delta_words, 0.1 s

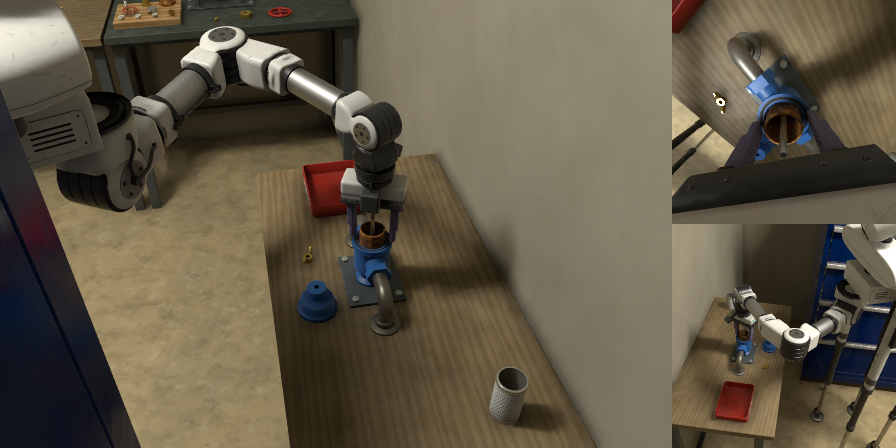R 57 738 882, 0 100 0, 97 0 -24, 64. Base. Camera 1662, -1 63 77, 100 1 0

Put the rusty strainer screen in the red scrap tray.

R right 0 tipaway 0 close 19 B500500500
